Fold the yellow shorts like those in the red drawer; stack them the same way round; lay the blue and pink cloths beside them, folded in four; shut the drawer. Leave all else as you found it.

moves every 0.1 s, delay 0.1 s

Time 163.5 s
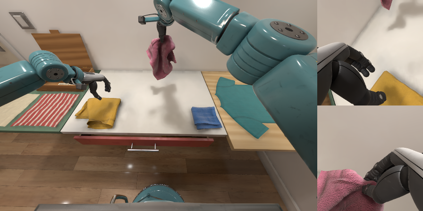C551 R507548393500595531499469595000t514543622i521556626m503556625e555524301 L436591342500600500467500406044t515483624i521424625m504423625e380548265 E500550

hold
hold
hold
hold
hold
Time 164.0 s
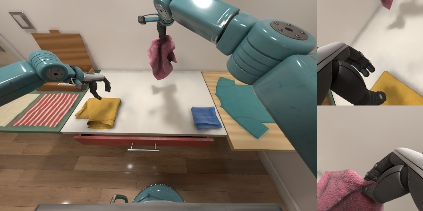C551 R507548393500595531499469595000t514543622i521556626m503556625e555524301 L436591342500600500467500406044t515483624i521424625m504423625e380548265 E500550

hold
hold
hold
hold
hold
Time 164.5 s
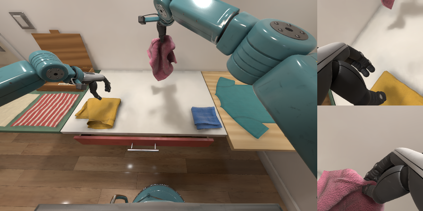C551 R507548393500595531499469595000t514543622i521556626m503556625e555524301 L436591342500600500467500406044t515483624i521424625m504423625e380548265 E500550

hold
hold
hold
hold
hold
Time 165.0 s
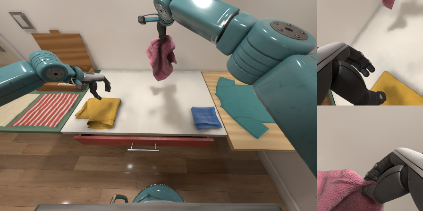C551 R507548393500595531499469595000t514543622i521556626m503556625e555524301 L436591342500600500467500406044t515483624i521424625m504423625e380548265 E500550

hold
hold
hold
hold
hold
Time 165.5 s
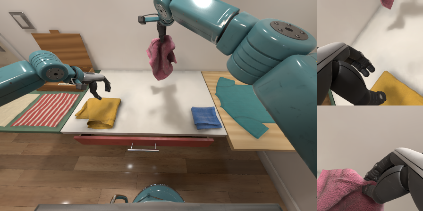C551 R507548393500595531499469595000t514543622i521556626m503556625e555524301 L436591342500600500467500406044t515483624i521424625m504423625e380548265 E500550

hold
hold
hold
hold
hold
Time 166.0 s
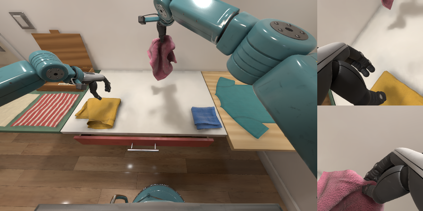C551 R507548393500595531499469595000t514543622i521556626m503556625e555524301 L436591342500600500467500406044t515483624i521424625m504423625e380548265 E500550

hold
hold
hold
hold
hold
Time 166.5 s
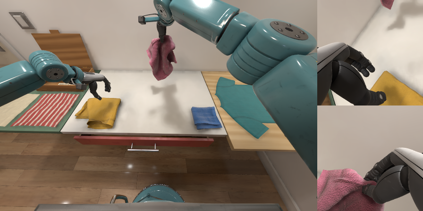C551 R507548393500595531499469595000t514543622i521556626m503556625e555524301 L436591342500600500467500406044t515483624i521424625m504423625e380548265 E500550

hold
hold
hold
hold
hold
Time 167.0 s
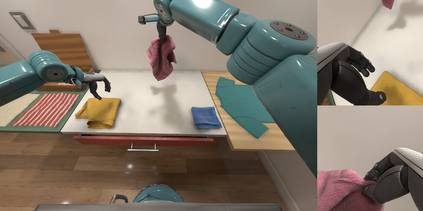C551 R507548393500595531499469595000t514543622i521556626m503556625e555524301 L436591342500600500467500406044t515483624i521424625m504423625e380548265 E500550

hold
hold
hold
hold
hold
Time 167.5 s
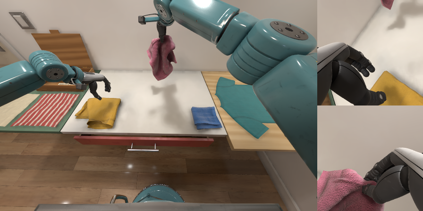C551 R507548393500595531499469595000t514543622i521556626m503556625e555524301 L436591342500600500467500406044t515483624i521424625m504423625e380548265 E500550

hold
R500506500
R500513499501500500500
R501522498
R501527497502500501500
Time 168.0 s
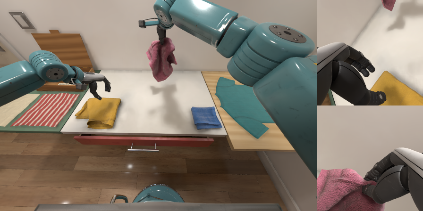C551 R507551393500595532499468595000t514543622i521556626m503556625e556525301 L436591342500600500467500406044t515483624i521424625m504423625e380548265 E500550

R500528496
R500528495502500500500
R500526493
R500526491501500500500
R500525488e513510500
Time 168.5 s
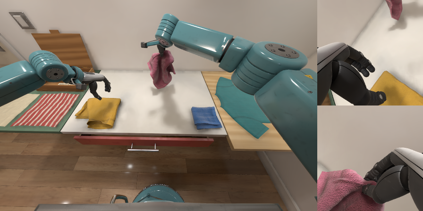C551 R507566390500594535499465594000t514543622i521556626m503556625e563533302 L436591342500600500467500406044t515483624i521424625m504423625e380548265 E500550

R499524485501500500500e513509500
R499524482e514510499
R498524481501500500500e513511499
R499523480
R498523480
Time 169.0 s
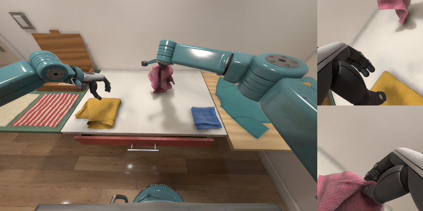C551 R506578382499593537499463593000t514543622i521556626m503556625e569539302 L436591342500600500467500406044t515483624i521424625m504423625e380548265 E500550

R499522480501500500500
R499522480
R499522481
R499523481
R499523481e504510498
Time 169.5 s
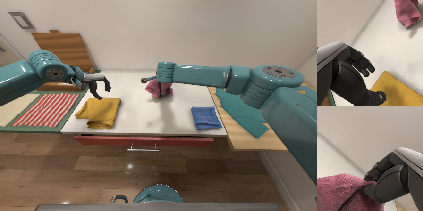C551 R506590371499593538499462593000t514543622i521556626m503556625e574546302 L436590342500600500467500406044t515483624i521424625m504423625e380548265 E500550

R499522481e503509498
R499521480e503510498
R499521479
R499521479
R498520479
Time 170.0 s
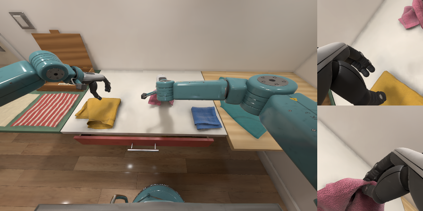C551 R506601361499593537499463593000t514543622i521556626m503556625e576552301 L436591342500600500467500406044t515483624i521424625m504423625e380548265 E500550

R498519478
R499518478
R499517478e501509498
R499516477e500508498
R498516476e499509497
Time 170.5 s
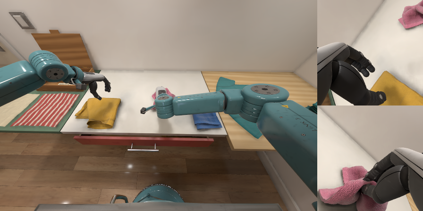C551 R505610349499593538499462593000t514543622i521556626m503556625e577558299 L436590342500600500467500406044t515483624i521424625m504423625e380548265 E500550

R499515475e499511496
R499514475e498511497
R499514475
R498512477
R498510480
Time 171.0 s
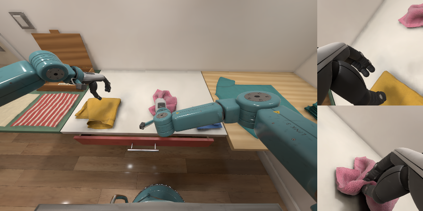C551 R504618336499593537499463593000t514543622i521556626m503556625e576564297 L436591342500600500467500406044t515483624i521424625m504423625e380548265 E500550

R499506485
R499505489
R500503494
hold
hold
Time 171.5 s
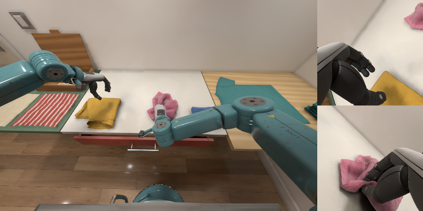C551 R504621330499593537499463593000t514543622i521556626m503556625e575567296 L436590342500600500467500406044t515483624i521424625m504423625e380548265 E500550

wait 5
R500500501
hold
hold
hold
R500499496498500500500t506528485i499477488m502489494
R500497492495500500500t504516494i499486494m502494497
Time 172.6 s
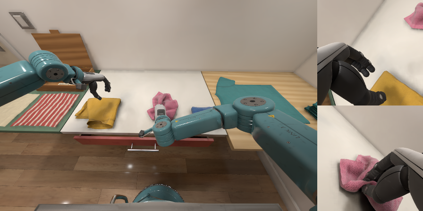C551 R504621330499593537499463593000t514543622i521556626m503556625e576567296 L436590342500600500467500406044t515483624i521424625m504423625e380548265 E500550

R500496491494499499500t502494501i500503499m501505500e502494502
R500496491494499499500t501492502i501503500m501502500e502493502
R500496491494498500500t501485502i501508500m501508500e503494502
R500495491494498500500t501490502i501505500m500503500
R500494492494498500500t500491501i500507500m500507500
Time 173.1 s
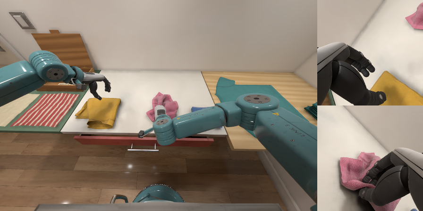C551 R504619325499596527497473596015t515532624i521562625m504562625e577565297 L436591342500600500467500406044t515483624i521424625m504423625e380548265 E500550

R500492492494498500500t500499500i500502500m500502500
R500492494494498500500t500495499i500506500m500507500
R500491496494497499500t500499500i500501500m500502500
R501490498495496499500t500494500i500506500m500506500
R503489498496495500500t500497500i500502500m500502500
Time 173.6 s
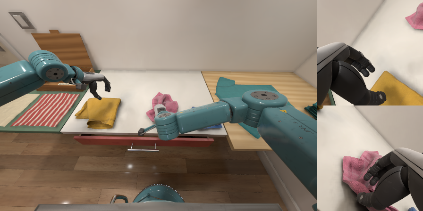C551 R504615322499599517492483598027t515526624i522568625m504568625e579562297 L436590342500600500467500406044t515483624i521424625m504423625e380548265 E500550

R504487499496495500500t500493500i500507500m500507500
R505486499496495499500t500498500i500502500m500502500
R506485499496495499500t500495500i500505500m500505500
R507483500496495500500t500498500i500502500m500501500e512484500
R508481501496495500500t500496500i500503500m500503500
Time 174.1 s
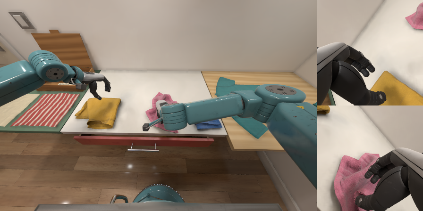C551 R507608321499600510483490598040t515519624i522574625m504575625e584557298 L436590342500600500467500406044t515483624i521424625m504423625e380548265 E500550

R508482501496495499500
R513487502497494499500
R518491505499491500500
R527492509499487500500
R534491513499484499500
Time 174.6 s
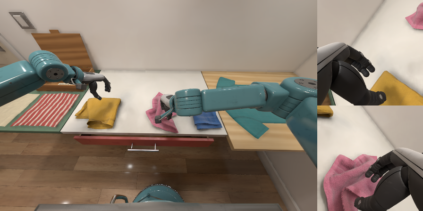C551 R514601322499600505470495595045t515517624i522576625m504577625e594550296 L436590342500600500467500406044t515483624i521424625m504423625e380548265 E500550

R537490513499482499500e542482476
R537490513498481499500
R538490513498481499500
R538490514499481499500
R538490514499481499500
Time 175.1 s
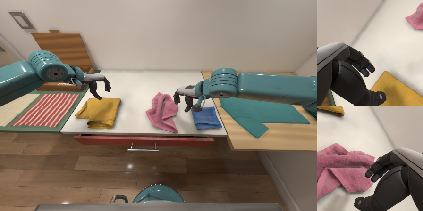C551 R533596329500600502441498581045t515517624i522576625m504577625e614543284 L436590342500600500467500406044t515483624i521424625m504423625e380548265 E500550

R537490513499482499500
R533491512499484499500
R528492510499486500500
R521494507499489500500
R515496505500492499500
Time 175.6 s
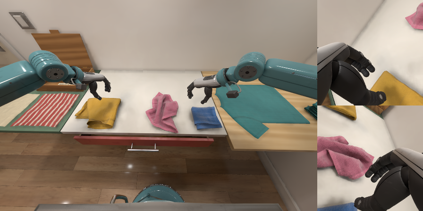C551 R550591335499600500421499561045t515517624i522576625m504577625e623539274 L436591342500600500467500406044t515483624i521424625m504423625e380548265 E500550

R507498503500495499500
hold
R500501499
hold
hold
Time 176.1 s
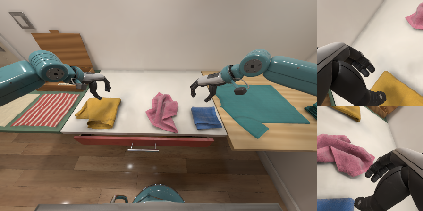C551 R553590336500600500417500556045t515517624i522576625m504577625e624540274 L436590342500600500467500406044t515483624i521424625m504423625e380548265 E500550

R500500500
R499500500t500504500i500497500m500497500 L502500500t500498500i500502500m500503500
R495501502t500510500i500491500m500492500 L510500499500501500500t500492500i500508500m500508500
R490503504t500513500i500488500m500488500 L520501497500503500500t500488500i500512500m500512500
R485506506t500512500i500488500m500488500e491499511 L531502496500505500500t500489500i500512500m500512500
R482508507t500510500i500494500m500489500e488499514 L540503495500506500500t500490500i500510500m500511500
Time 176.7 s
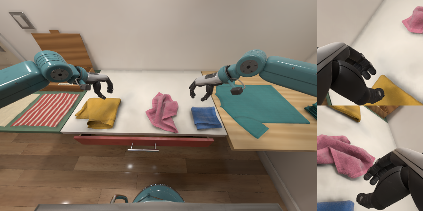C551 R550591337500600500417500556025t515527624i522567626m504567625e623540275 L442591342500600500464500407026t515474624i521433625m504433626e381549267 E500550

R480509508t500504500i500494500m500495500 L542504495500506500500t500492500i500505500m500505500
R480510508t500504500m500496500 L541505495500507500500t500497500i500504500m500504500
R482511507t501506498i499494498m500497499 L538507495500507500500t500499500i500501500m500501500
R483512506t500502500i499498500m500499500 L536508496500507500500t500496499i500505499m500503499
R485513506 L534510497500506499500t500499500i500501500m500501500
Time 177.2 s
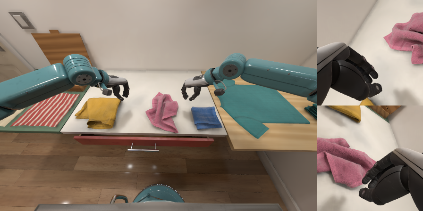C551 R540596341500600500417500556006t515536624i521557625m504558625e616541282 L462593339500600500454500411010t515467624i521441625m504441626e390552277 E500550

R486513505i500501501 L532511497500506499500t500496499i500503499m500502499e517505514
R487514504 L529512497500507500500t499500500i500498500m500499500
R488514503 L526512497501507500500
R490515503 L524514498500507500500t500501501
R492515502 L522514499500506500500
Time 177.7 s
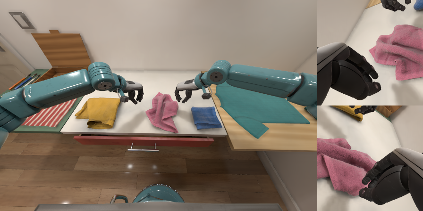C551 R533603343500600500417500556008t515535625i521558626m504559625e610544287 L478599338500600500443500418007t515464624i521442625m504442625e399555284 E500550

R493516502500500501500 L519514499500506500500
R494518501 L517516499500506500500
R494520501e494507503 L515522499500506499500
R495520501 L513526500500506499500
R496519501 L510527500500505500500
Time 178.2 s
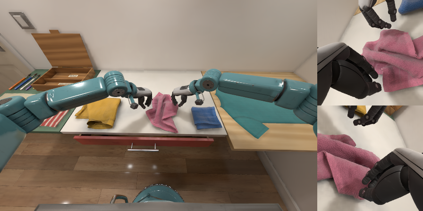C551 R530613344500600500417500556008t515535625i521558626m504559625e607549289 L487609337500600500435500424008t515465625i521442625m504442625e405560287 E500550

R497517500 L507526500501504500500
R499513500 L505521500501503500500
R499509500 L502515500500502500500
R500504500 L501508500
R500502500
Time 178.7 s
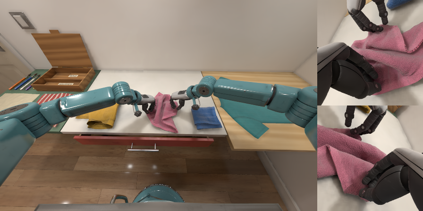C551 R529620344500600500417500556008t515535625i521558626m504559625e605552290 L490620338500600500430500428008t515465625i521442625m504442625e409566287 E500550

hold
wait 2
R500501500 L500501500
R500503500 L500503500
R500505500 L500505500
R500505500 L500506500
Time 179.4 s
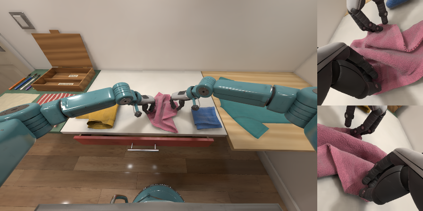C551 R529620344500600500417500556008t515535625i521558626m504559625e604553290 L490620338500600500430500428008t515465625i521442625m504442625e409567287 E500550

R500505500 L500506500
R500505500 L500505499
R500505500 L500505500
R500505500 L500505500
R500506500 L500505500
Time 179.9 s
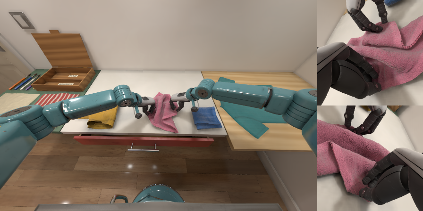C551 R529623344500600500417500556008t515535625i521558626m504559625e604554290 L490623338500600500430500428008t515465625i521442625m504442625e409568286 E500550

R500506500 L500505500
R500505500 L500506500
hold
R501505500 Li500500501
Ri501502500 Lm500499501
Lt500500499i500499501
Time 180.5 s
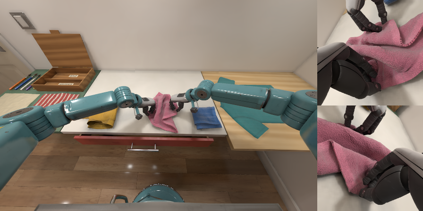C551 R528624345499600500417499556008t515535625i521557625m504558625e604555290 L490625338500600500430500428008t515465625i521443625m504442625e410569286 E500550

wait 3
R502504501t500500499 L498505499i500498500m499498501
R504504503 L496504499i501497500
R507504505i500502501 L493504499
R509503507 L491504499i500499500m500499501
R510503508t500501500i499499500m500499500 L490504499t500497499i499504499m501501500
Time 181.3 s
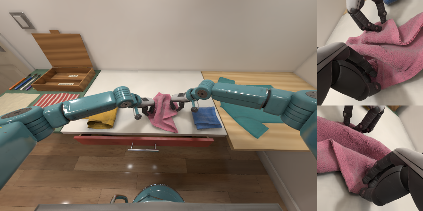C551 R529624346499600500417499556007t515536623i522558625m504558625e604555290 L490624338501600500430501429009t515465624i522441625m504442625e409569286 E500550

R510504508t501505499i499496498m500498499 L489504499t501492498i499507498m501503499
R510504508t501510497i499493497m500496498 L489504498t501489496i499509497m500504498
R510503508t501508498i500495498m500497499 L490503498t501491497m500503499
R509502508 L490503498t500496499i500504499
R509503507t500502499 L491503499i500502500
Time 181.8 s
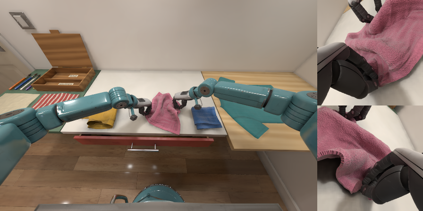C551 R534625349499600500417499556000t517542622i521554623m504555624e604556289 L485625337500600500430500428000t516456621i520447623m504445623e405568284 E500550

R509503507t499501500i500499500 L491503499t500499500
R510503508t499499501i500500501m500501501 L490503498t500501501i500501500
R510503508t499497501i500501501 L490504498t500502501i500501500m500499501
R509504508t499497501 L490504498t500503501i500499500
R509504508t499497501 L490504499t500503501
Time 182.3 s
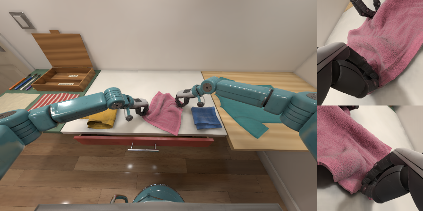C551 R538625353499600500417499556000t516542623i521554624m504555624e604557289 L481625336500600500430501429000t515458622i521446624m504446624e402568282 E500550

R509504507i500502501 L490504499t500504501m500499501
R509504507t499497501 L491504499i500499501
R508504506 L491504499
R507504505 L493504499t500503501m500499501
R505504504t499497501 L495505499
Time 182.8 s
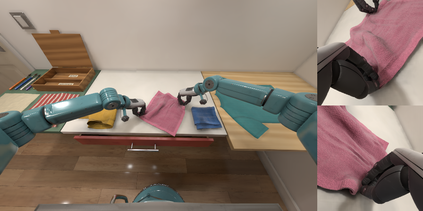C551 R541625357499600500417499556000t516540623i521554624m504555624e603557290 L477625336500600501430501429000t516461623i521445625m504445624e399567280 E500550

R504504502i500502501
Lt499502501
L497505500
hold
hold
hold
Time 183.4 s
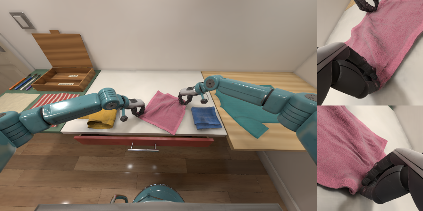C551 R542625358499600500417499556002t516539624i521555625m504555625e603558290 L476625336501600500430501429002t516461624i521445625m504445625e398567279 E500550

R501504501 L498505499
R500504503 L498504497500498501500
R500504505 L498504495499497501500
R499504507 L499504494499496500500
R497503507 L500504493499495500500
R496503508 L500504492499495500500
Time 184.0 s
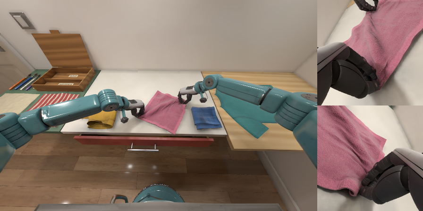C551 R542625359499600500417499556002t515537624i521554625m504555624e602558290 L476625334500600501433501426002t515461624i521445625m504445625e398567279 E500550

R496503508 L501504492499495500500
R496504508 L501504492499495501500
R496503507 L501504492499495501500
R496503507 L502504492499495500500
R496503508 L502504493500495500500
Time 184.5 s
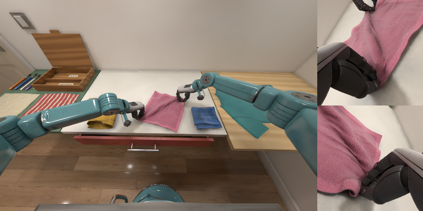C551 R540624363499600500417500556003t515537624i521554625m504555624e597559293 L477625331500600501440500420002t515461624i521445625m504445625e398569277 E500550

R495503508 L502504492500495500500
R495503507 L502504492499495500500
R495504507 L502504492499495500500
R495504507 L502504493499495501500
R495503507 L503504493499495501500
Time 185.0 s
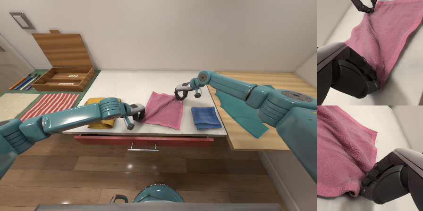C551 R537625367499600500417500556003t515537624i521554625m504555624e592559295 L478625327500600501447501415002t515461624i521445625m504445625e398572276 E500550

R495503507 L503504493499495500500
R495504507 L503504493499495500500
R494504507 L503504492499496500500
R494504507 L503504493499496500500
R493503507 L504503493499495500500
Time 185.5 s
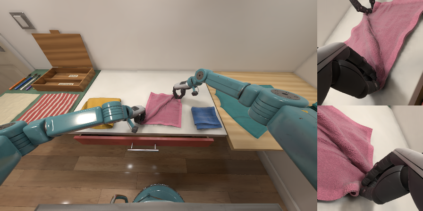C551 R534625370500600500417500556003t515537624i521554625m504555624e587560296 L479625324500600501455501411002t515461624i521445625m504445625e399574276 E500550

R494504506 L504504493499495500500
R494504505 L503504494499495500500
R495503504 L502504495
R497503503 L502504496499498501500
hold
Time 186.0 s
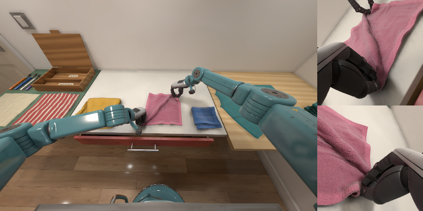C551 R532624373500600500417500556003t515537624i521554625m504555624e581560298 L481625322500600501461501408002t515462624i521445625m504445625e401576276 E500550

hold
hold
R500495500 L499495499
R501486500 L498485499
R503477498500502500500 L497477501500499500500
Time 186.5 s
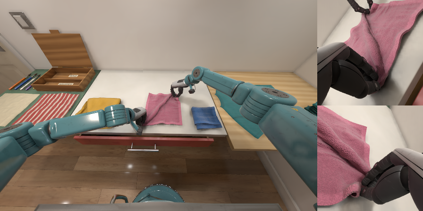C551 R532623373500600500417500556004t515537624i521556625m504555625e581560298 L481623321499600500462500408003t515462624i521445625m504445625e402576276 E500550

R504472495500503500500 L497474502500498499500t500502500i500497500m500497500
R505474489500505500500t500499500i500502500m500503501 L496477507500497500500
R506478484500507500500 L496481515500496500500
R509481478500508500500e534481489 L496485524500496500500
R510483472500508500500t500499500m500501500 L495486531500496500500
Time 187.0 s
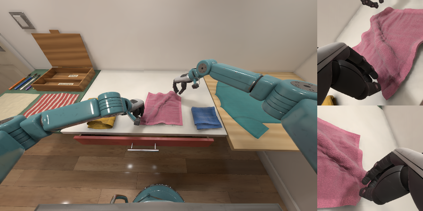C551 R534611367500600501422500563007t515536624i521558625m504558625e592552296 L479612326500600500466500406008t515465624i521442625m504442625e401571279 E500550

R511486465499508500500 L494489538500496500500
R511489460499508500500 L494491544500496500500e510489513
R511492460499508500500 L495494545500496500500e512490514
R510495463499506500500 L495496541500497500500e513492512
R508498470499504501500 L496498533500497500500
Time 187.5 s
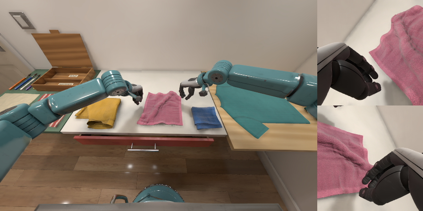C551 R540604349501600501432500574008t515535624i521558625m504558625e610545287 L476607346500600499473499404008t515465624i521442625m504442625e406566285 E500550

R506499478499503501500 L497499525
R503501488499502500500 L499500514
R501500496
L499501500
hold
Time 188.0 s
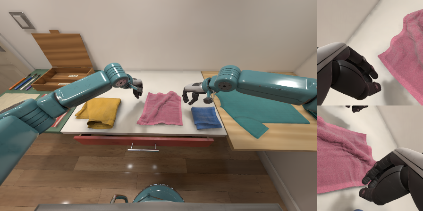C551 R543604341500600500435500576008t515535624i521558625m504558625e617544281 L475606355500600499475499403008t515465624i521442625m504442625e410565288 E500550

hold
L500500500
R499500499 L501500501
R495501494500501500500 L506500506
R490503487 L513501513
R486507480500502500500 L520504519
